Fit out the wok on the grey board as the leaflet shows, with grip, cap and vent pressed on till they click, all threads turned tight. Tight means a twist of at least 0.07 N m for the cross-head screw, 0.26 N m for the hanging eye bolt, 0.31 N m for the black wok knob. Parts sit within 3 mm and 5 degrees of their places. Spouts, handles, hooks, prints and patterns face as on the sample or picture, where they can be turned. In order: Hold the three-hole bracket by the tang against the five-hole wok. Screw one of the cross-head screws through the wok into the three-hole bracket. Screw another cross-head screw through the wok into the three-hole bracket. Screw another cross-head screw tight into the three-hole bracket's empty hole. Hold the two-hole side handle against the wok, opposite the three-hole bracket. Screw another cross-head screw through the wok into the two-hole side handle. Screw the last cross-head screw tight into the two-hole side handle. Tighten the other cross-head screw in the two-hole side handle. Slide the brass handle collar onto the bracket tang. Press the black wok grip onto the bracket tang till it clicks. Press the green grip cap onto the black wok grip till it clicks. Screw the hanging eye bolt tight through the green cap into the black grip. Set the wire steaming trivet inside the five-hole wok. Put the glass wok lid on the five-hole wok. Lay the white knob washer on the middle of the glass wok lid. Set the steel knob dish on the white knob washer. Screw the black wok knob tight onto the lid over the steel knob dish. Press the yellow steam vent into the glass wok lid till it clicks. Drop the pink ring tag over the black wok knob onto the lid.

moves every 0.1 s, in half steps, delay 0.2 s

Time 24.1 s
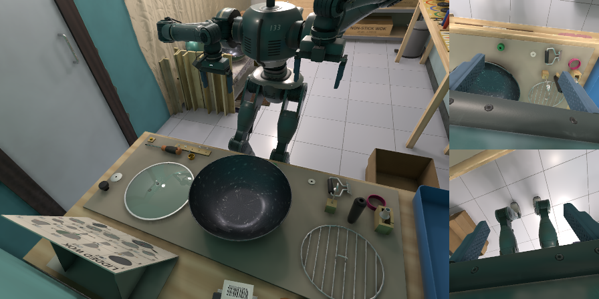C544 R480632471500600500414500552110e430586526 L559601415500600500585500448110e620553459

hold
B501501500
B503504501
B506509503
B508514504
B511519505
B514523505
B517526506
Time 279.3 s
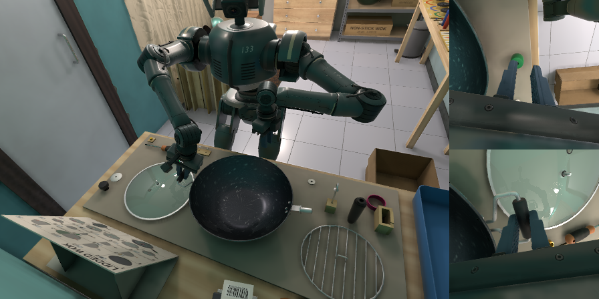C544 R445666386471595513413468537017e433582442 L520660414501600500569500573021e592617399

L396524542500518502500e376502479
L396524542500518500500e377492488
L397524540500518500500
L394524542500518502500
L394524542500516502500
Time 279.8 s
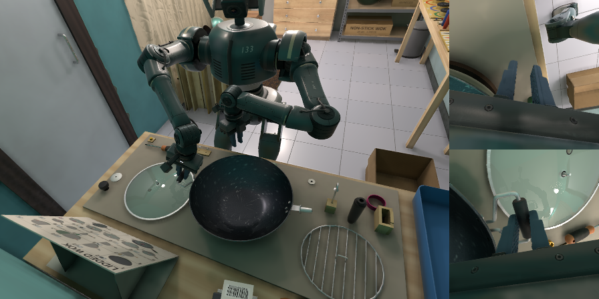C544 R445665386470595513413468537017e433582442 L492667425501600500580500560021e558621391

L396524542502516502500
L401524539502516502500
L415520534500512502500
L432516528
L451512520
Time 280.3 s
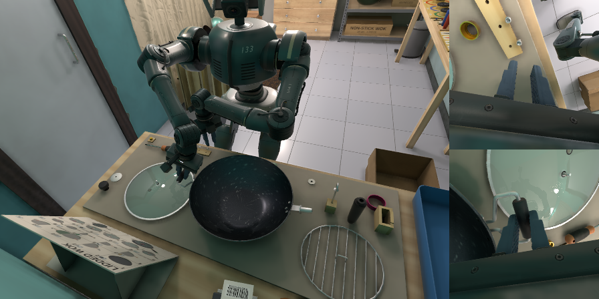C544 R445665386470595513413468537017e433582442 L465673437501600500588499548021e529624398

L466508514
L483504506
hold
hold
L500500500
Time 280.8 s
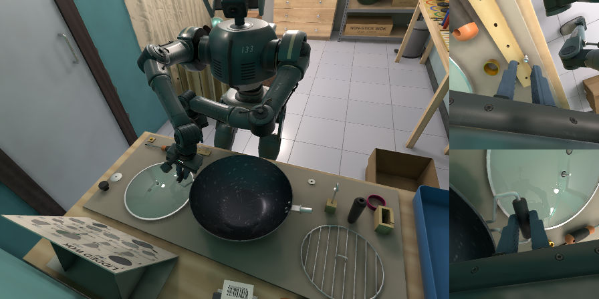C544 R445665386471595513413468538017e433582442 L452676442500600500589500546021e517625404

hold
L500502502500488500500
L502506504500466500500
L501510506500450500500
L501514506500444502500
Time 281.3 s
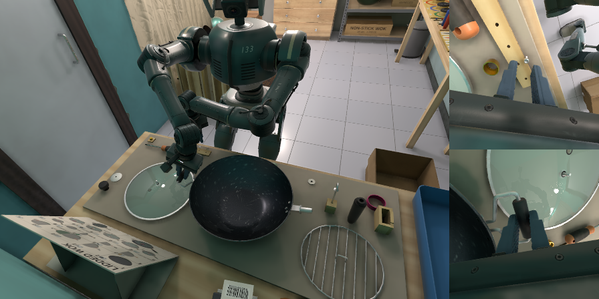C544 R445665386470595513413468538017e433582442 L452677442500600500586500551021e517625404

L500516504500456502500
L500516502500478500500
L500514502
L500512500
L500508500
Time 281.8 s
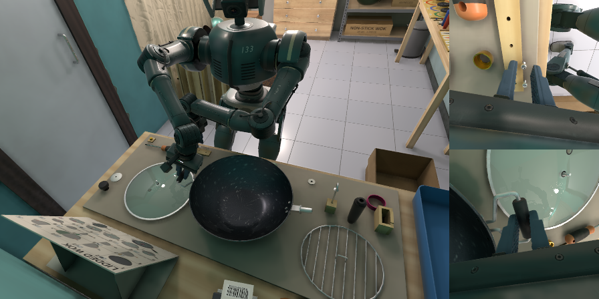C544 R445665386471595513413468538017e433582442 L452681443500600500563500578021e518629405

L502504500
hold
hold
hold
L500504496
L503508494
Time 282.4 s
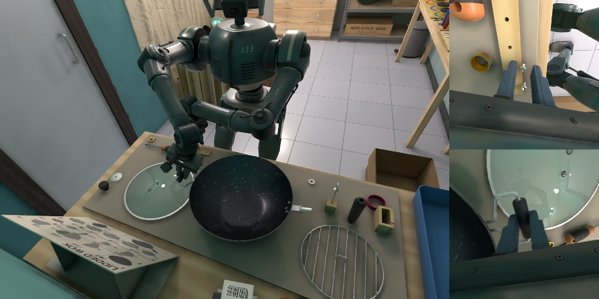C544 R445665386471595513413468538017e433582442 L453682443500600500563500578021e518630406

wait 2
L500500500
hold
L500500500498500500496
hold
L500500500500500500496
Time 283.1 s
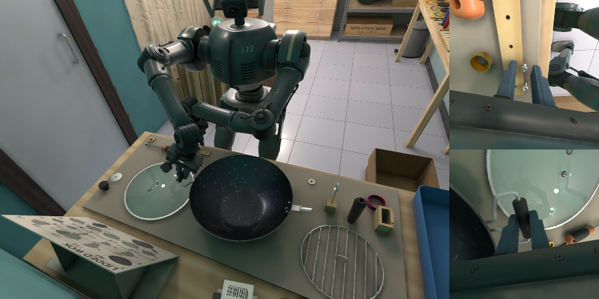C544 R445665386471595513413468538017e433582442 L453683443500600500563500578021e519630405

L500500500500500502496
L500500500500500502496
L500500500500500500497
L500500500500500500497
hold
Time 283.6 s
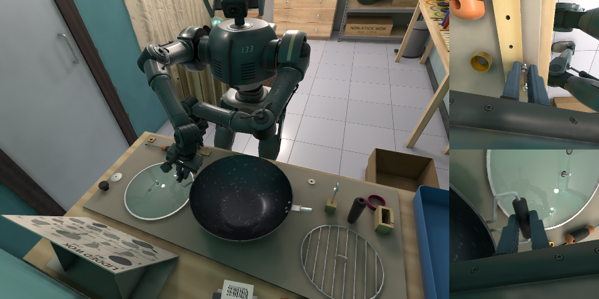C544 R445665386471595513413468538017e433582442 L453683443499600499563501578012e519630405

L500500500500500500497
hold
hold
hold
L500486500
L502472500502494502500
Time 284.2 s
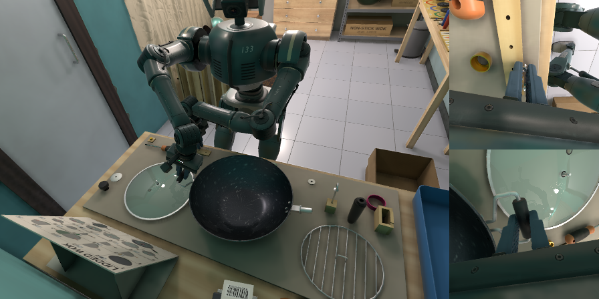C544 R445665386471595513413468538017e433582442 L453683443500600500563501578007e518630405

L504456500505476509500
L510448501508458515500e530506485
L512444503514442520500
L514448504520432522500
L514450502524430521500
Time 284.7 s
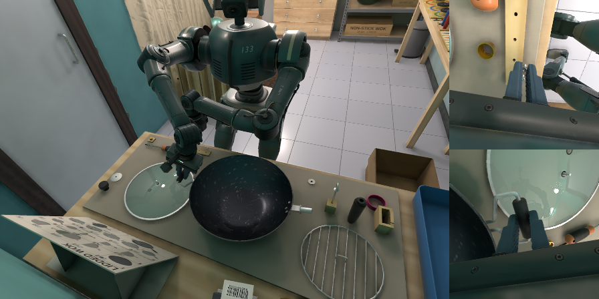C544 R445665386471595513413468537017e433582442 L454675443493600502549501587007e522629403

L514450502528430519500
L514450500532432516500
L517452496537434512500
L518456488541434513500
L519458476541436513500
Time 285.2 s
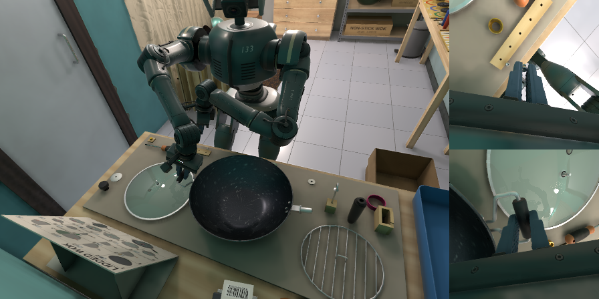C544 R445665386471595513413468538017e433582442 L458661443470594514490482598007e535635400

L521462462541438511500
L520468450543438509500
L522476430545438509500e581536516
L526482412547442510500
L526492402547450508500
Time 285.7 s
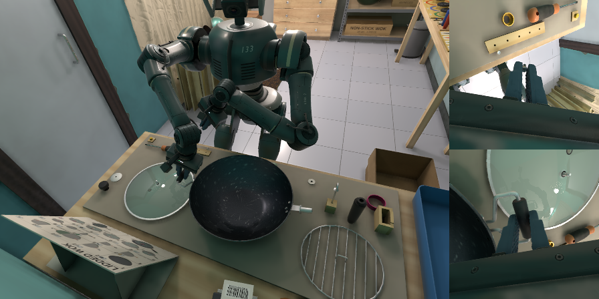C544 R445665386471595513413468538017e433582442 L463650435449582525444446563007e553643400

L522498396546458505500
L519504393546462503500
L515508393546464503500
L507514392544466503500
L501518391542470503500
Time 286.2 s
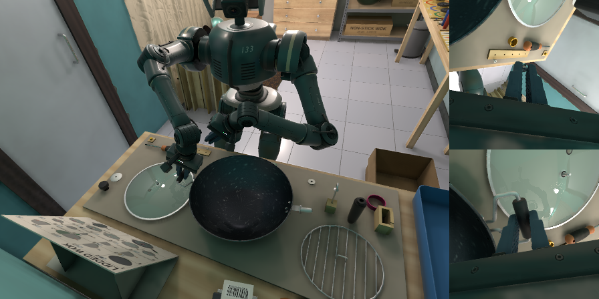C544 R445665386471595513413468538017e433582442 L469647409432566531432427506007e571648405

L496522393540472503500
L492526398538476500500
L481532419532480500500
L472536444524486501500
L471534474512492501500
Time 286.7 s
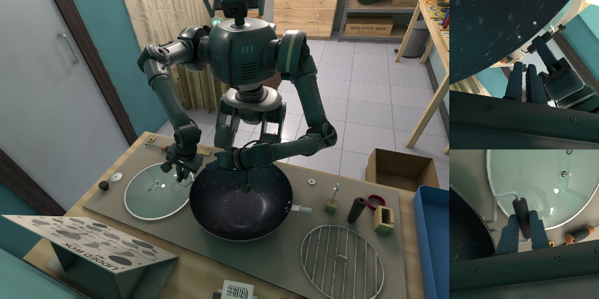C544 R445665386470595513413468537017e433582442 L469653380421551534438433459007e568649405

L476524497
L487512505
hold
hold
hold
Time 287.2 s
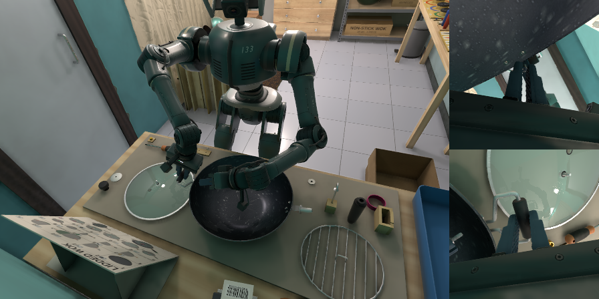C544 R445665386471595513413468538017e433582442 L463660373419547535442438448007e561650405

Le511488493
Le522472482
L502500500e529462477
Le527460477
Le523458479
Le521456478
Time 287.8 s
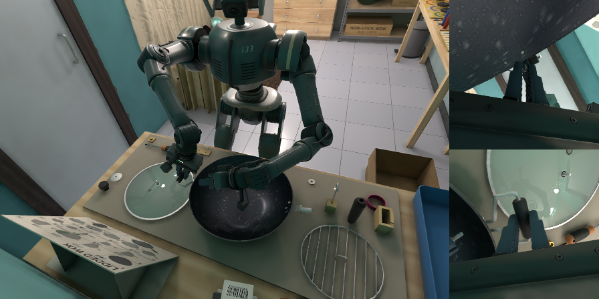C544 R445665386471595513413468538017e433582442 L463660373419547535442437448007e565645402

L502500498e516456480
Le514456482
Le510456483
Le508458485
Le505462489
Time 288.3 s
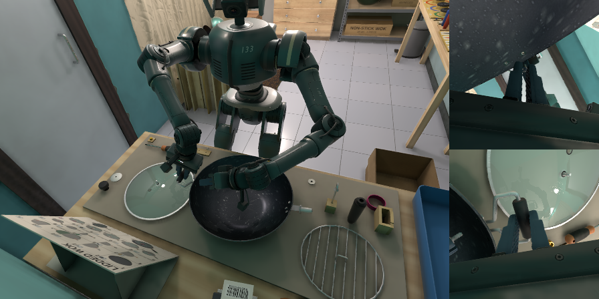C544 R445665386471595513413468537017e433582442 L463660373419547535442437448007e570633397

L502500500
hold
hold
hold
L500502500521486490500
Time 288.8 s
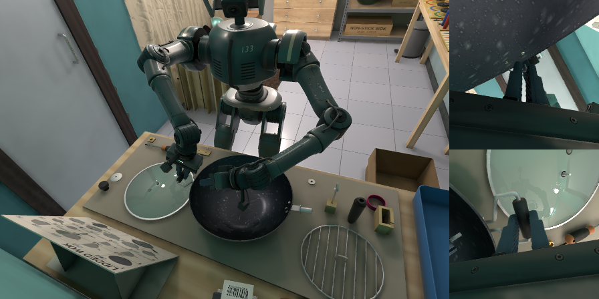C544 R445665386471595513413468538017e433582442 L464660373419547535442437448007e572626394

L498504500543474481500
L498504500555466476500
L498504500564460473500
L500504500568458472500
L500506500568458472500
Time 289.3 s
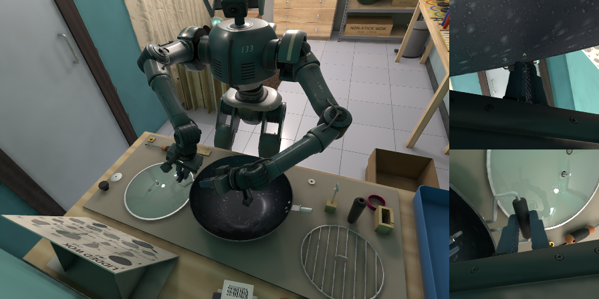C544 R445665386471595513413468538017e433582442 L463660373419547534448466422007e571625394

L500506500568458472500
L500504500568458472500
L500506500568458474500
L498506500566460473500
L496506502557466477500
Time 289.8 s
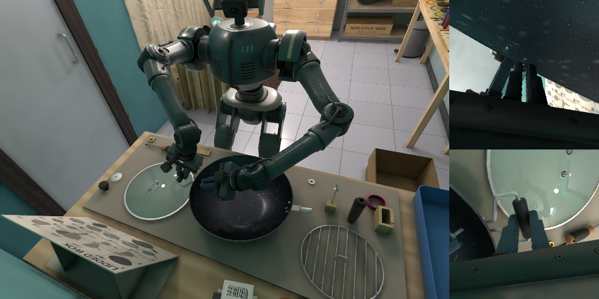C544 R445665386471595513413468538017e433582442 L463662373418547532482533407007e572621393

L492506503544472483500
L492506503525484491500
L494504503
hold
L500502500500500500500
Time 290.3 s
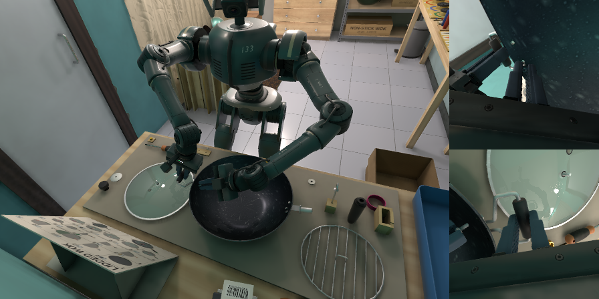C544 R445665386471595513413468538017e433582442 L461663373417547531510567427007e571619392

hold
hold
L498500504
hold
L496502504
L494504503
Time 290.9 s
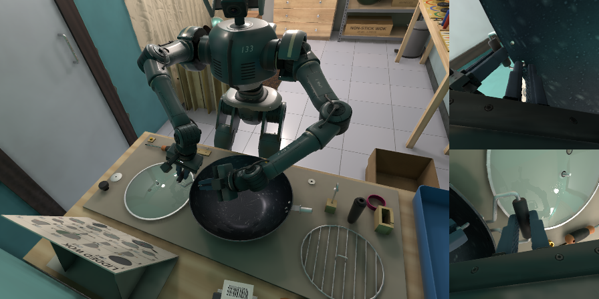C544 R445665386471595513413468538017e433582442 L461664374417547531510567427007e570619392

L493506505
L494504503
L494504503
L494504501
L494504501
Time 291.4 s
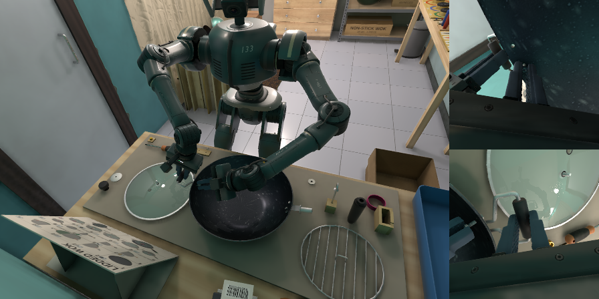C544 R445665386471595513413468538017e433582442 L459665375417547532510567427007e569619392

L492506503
L489506505
hold
L489506507
hold
hold
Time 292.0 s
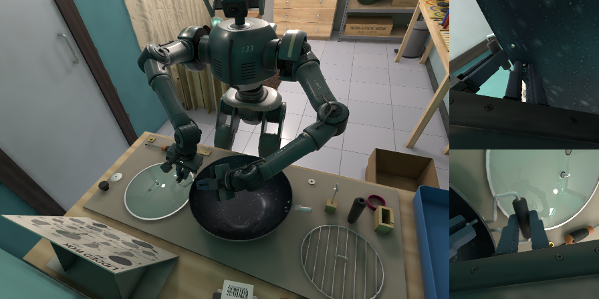C544 R444666386470594513413467537017e433582441 L459665375417547531510567427007e568620392

hold
R504498496
R505498495e494508499
R502496496e490508501
R502496498e488506503
R504494500e488504503
R506496503e488504503
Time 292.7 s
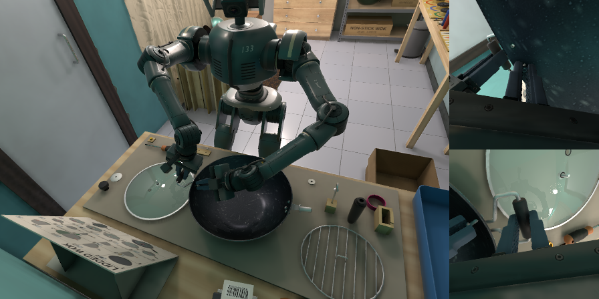C544 R444666386470594513413467537017e432584441 L458665375417547531510567427007e568620392

R508498503e490506501
R508502501e490510501
hold
R506502497
R505502495
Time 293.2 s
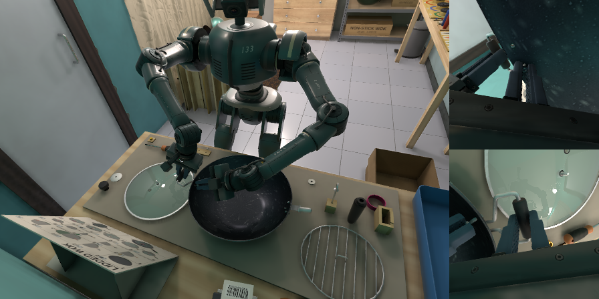C544 R445665387469594513413467537017e430586442 L458665375417547531510567427007e568620392

R505502493
R503500492 L493506505
R505498495
hold
R506498499
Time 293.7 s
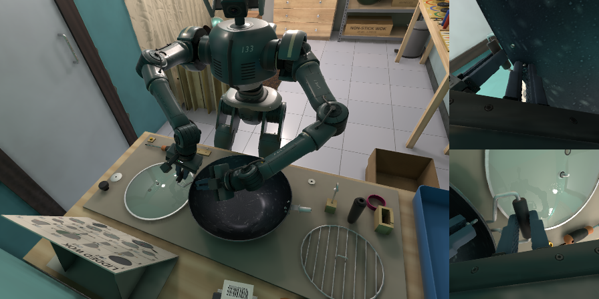C544 R444666386470594513413467537017e430586442 L458665375417547531510567427007e568620392

hold
hold
L498504504
L502502502
L506500499
L508496497
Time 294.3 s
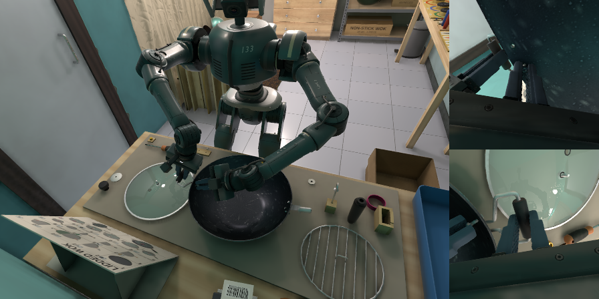C544 R444666386470594513413467537017e430586442 L458665375417546531510567427007e568620392

L508496497
hold
hold
hold
L498500500
